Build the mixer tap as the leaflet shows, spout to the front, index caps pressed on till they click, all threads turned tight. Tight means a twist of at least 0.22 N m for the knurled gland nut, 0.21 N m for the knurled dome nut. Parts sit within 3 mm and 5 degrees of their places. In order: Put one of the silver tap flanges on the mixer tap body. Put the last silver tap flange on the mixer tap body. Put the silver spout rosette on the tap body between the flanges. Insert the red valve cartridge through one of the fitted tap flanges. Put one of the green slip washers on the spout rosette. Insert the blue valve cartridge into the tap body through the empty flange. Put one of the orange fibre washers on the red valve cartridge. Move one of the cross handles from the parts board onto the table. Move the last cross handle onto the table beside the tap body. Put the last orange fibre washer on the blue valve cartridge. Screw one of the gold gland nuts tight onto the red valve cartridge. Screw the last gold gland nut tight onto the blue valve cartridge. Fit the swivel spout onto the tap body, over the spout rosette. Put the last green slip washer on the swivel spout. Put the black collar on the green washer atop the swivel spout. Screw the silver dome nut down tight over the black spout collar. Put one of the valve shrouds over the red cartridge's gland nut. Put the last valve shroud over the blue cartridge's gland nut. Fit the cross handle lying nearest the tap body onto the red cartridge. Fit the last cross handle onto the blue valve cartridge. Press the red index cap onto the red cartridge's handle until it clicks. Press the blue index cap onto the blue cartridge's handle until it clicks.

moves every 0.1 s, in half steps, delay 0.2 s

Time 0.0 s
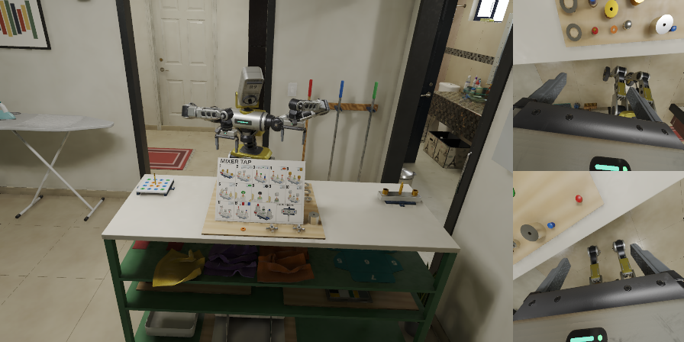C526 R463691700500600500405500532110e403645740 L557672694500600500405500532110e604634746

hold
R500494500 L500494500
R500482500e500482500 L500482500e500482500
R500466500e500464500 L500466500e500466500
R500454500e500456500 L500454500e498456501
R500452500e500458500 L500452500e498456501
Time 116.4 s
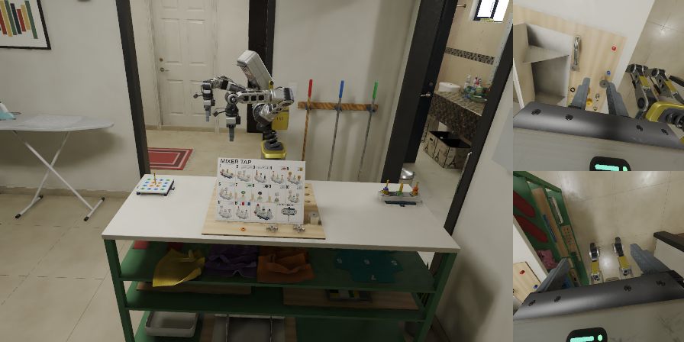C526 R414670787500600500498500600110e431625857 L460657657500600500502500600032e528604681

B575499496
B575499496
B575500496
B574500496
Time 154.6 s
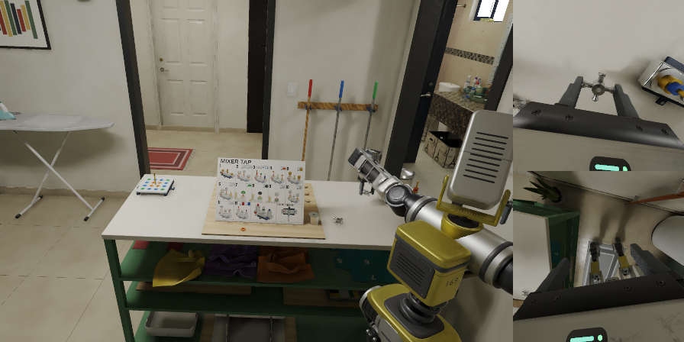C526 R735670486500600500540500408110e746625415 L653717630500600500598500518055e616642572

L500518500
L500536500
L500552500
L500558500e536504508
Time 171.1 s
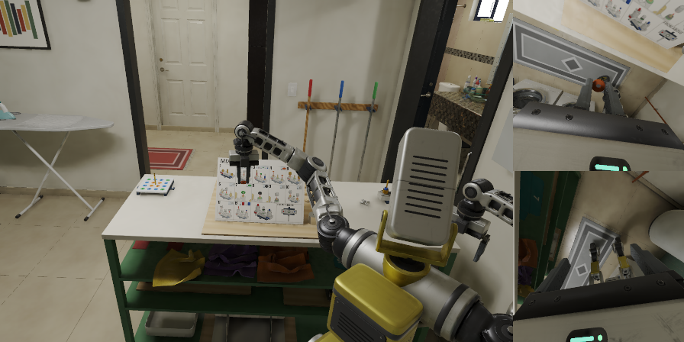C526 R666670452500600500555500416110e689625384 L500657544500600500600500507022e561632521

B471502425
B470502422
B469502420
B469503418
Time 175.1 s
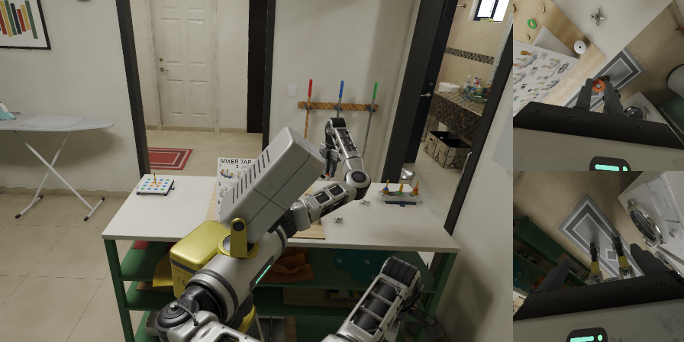C526 R568670377500600500451500413110e516625328 L573657567500600500552500414022e576632505

B431498531
B429498532
B428498533
B427498533
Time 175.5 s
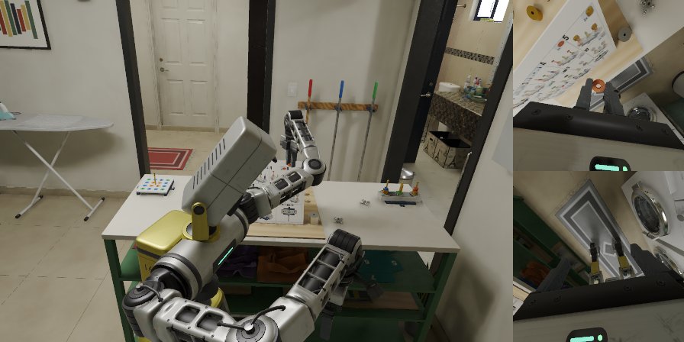C526 R542670402500600500460500408110e498625345 L527657591500600500560500420022e541632527

B426498533
R500500500 B427498533
B428497533
B429497532
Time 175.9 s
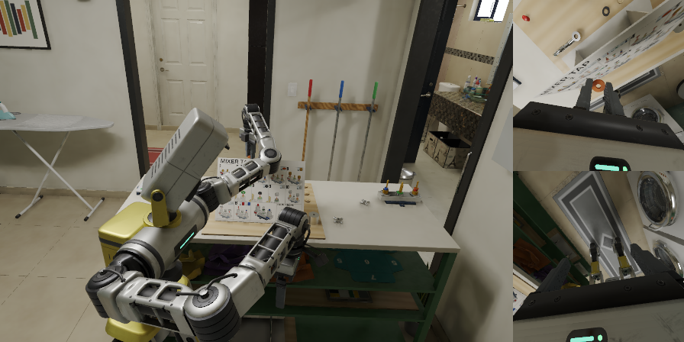C526 R519670420500600500469500405110e477625362 L486657608500600500567500426022e502632548

B430498531
B432499530
B435499529
B438498528
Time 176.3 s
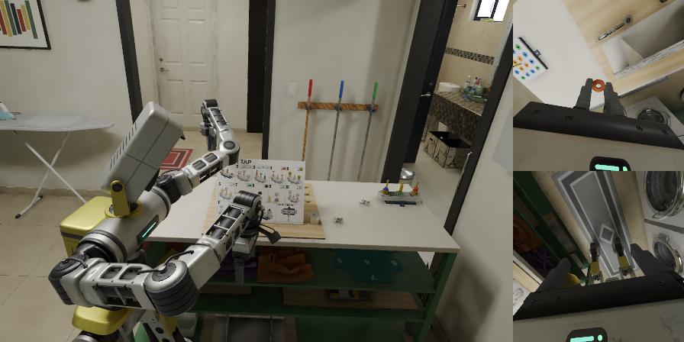C526 R488670440500600500479500402110e455625376 L435657623500600500575500434022e462632563

B441498527
B445499525
B449499523
B453499521
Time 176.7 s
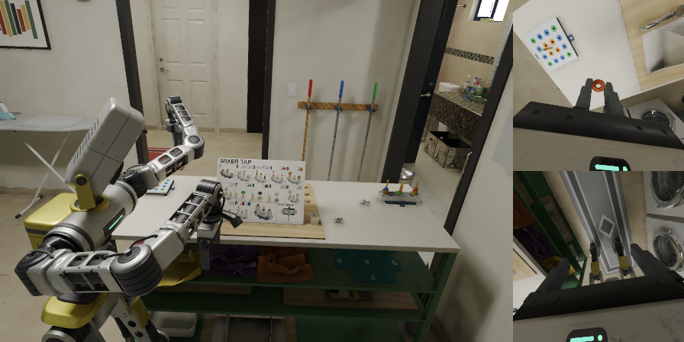C526 R463670452500600500487500401110e436625386 L395657630500600500580500440022e427632573

B458499519
B463499517
R502500499 L504500499 B468500515
B474500512
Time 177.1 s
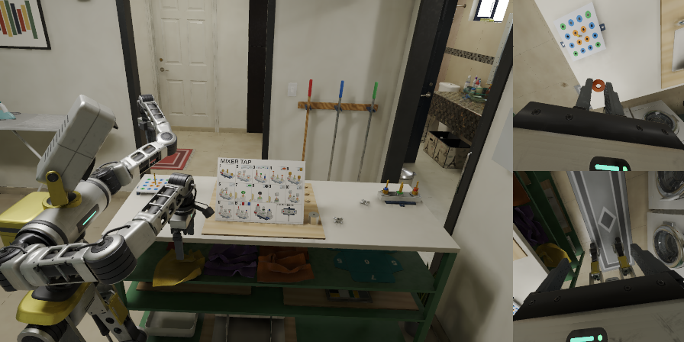C526 R446670459500600500492500400110e422625392 L370657633500600500583500444022e402632578

B479500509
B485500507
B491500504
B496500501
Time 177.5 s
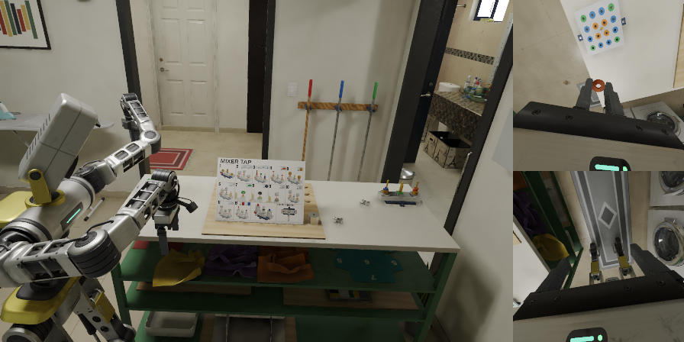C526 R436670463500600500496500400110e414625395 L353657635500600500585500447022e389632580

B497500497
B494500491
B490500483
B485500476
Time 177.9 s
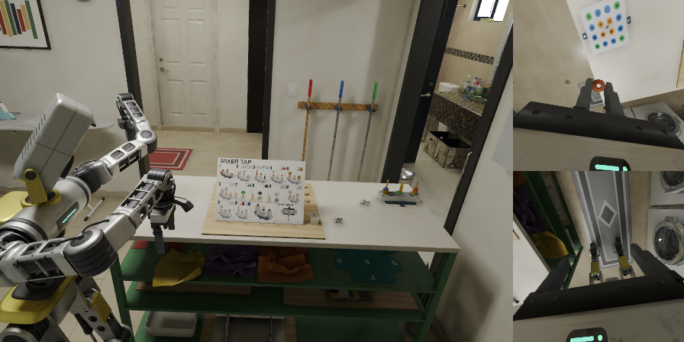C526 R433670463500600500495500400110e411625394 L352657635500600500585500447022e388632580

R499500498 B481500470
L502500499 B477501464
R499500498 B473501458
B469501452
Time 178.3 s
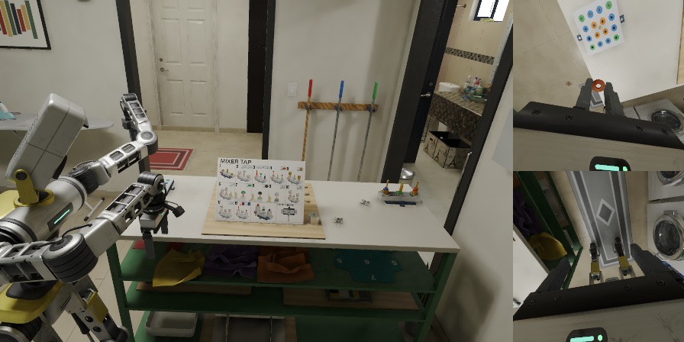C526 R426670455500600500488500401110e397625388 L358657633500600500580500441022e390632575

B466502446
L500498500 B463502441
L501500502 B460502437
B457503432
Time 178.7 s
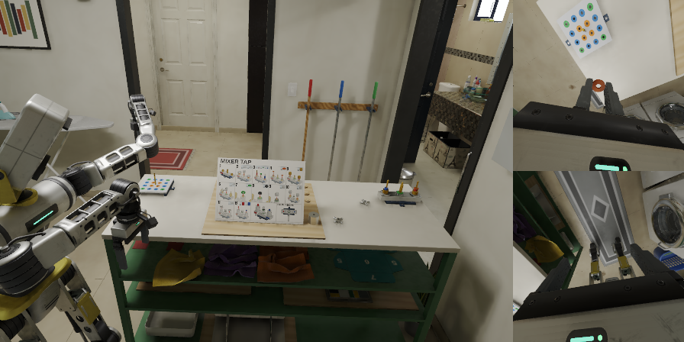C526 R410670443500600500473500404110e369625380 L370657629500600500571500429022e393632566

B455503428
L500500500 B453503425
R499500498 B451504423
B449504420
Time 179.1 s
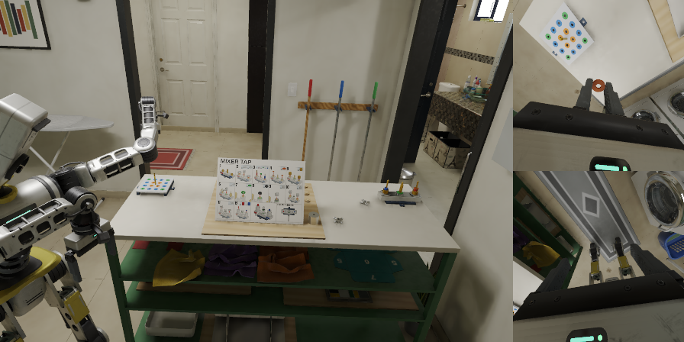C526 R381670428500600500451500413110e331625377 L387657618500600500552500414022e394632553

B448504418
B448504417
B448504416
B447504416
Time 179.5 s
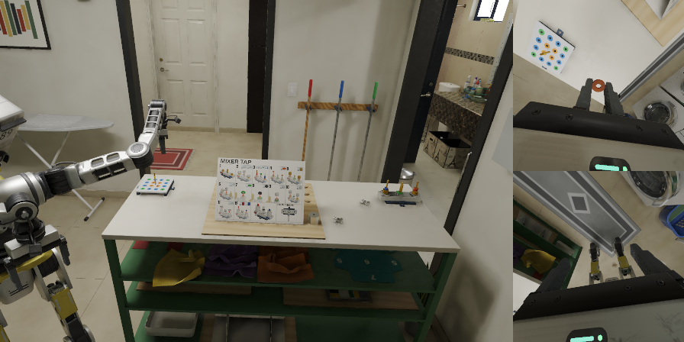C526 R352670422500600500433500426110e286625384 L399657606500600500532500405022e391632539

B447504417
B448504418
B450504419
B451504421
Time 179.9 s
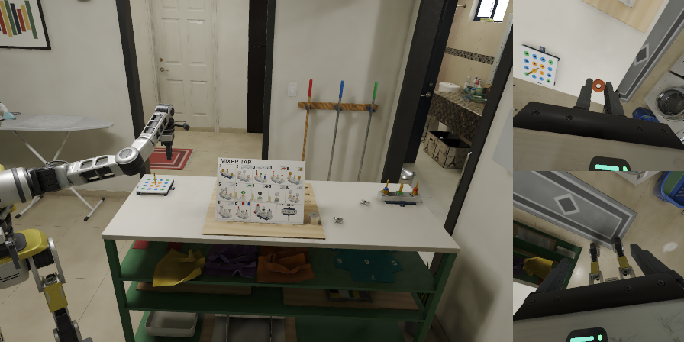C526 R317670422500600500416500445110e245625402 L409657589500600500507500400022e385632526

B452503424
B454503428
B457503431
R503500500 B460503435
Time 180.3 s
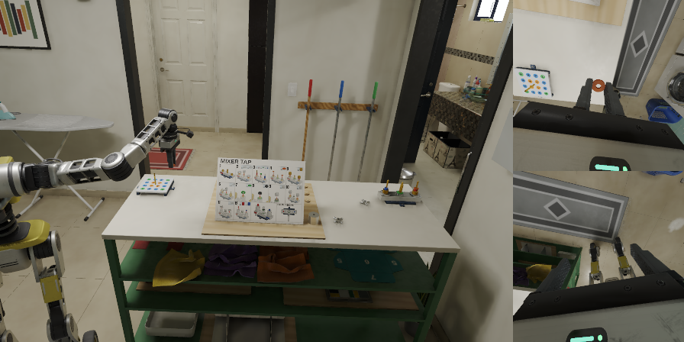C526 R286670430500600500406500466110e212625428 L415657570500600500483500401022e377632515

B462502440
B465501445
B469501450
B473501456
